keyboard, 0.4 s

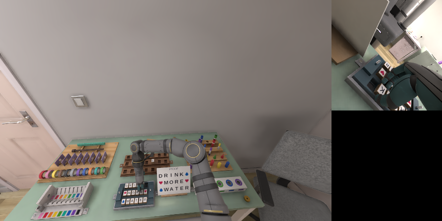R -132 679 305, 0 100 0, 9 0 -100, 25, tips 13 20 104, 18 58 105, 3 56 105. Base. Camera 723, 0 53 85, 100 0 0

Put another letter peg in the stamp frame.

> a3 r29 w4 e11 z2 middle 0 -2 0
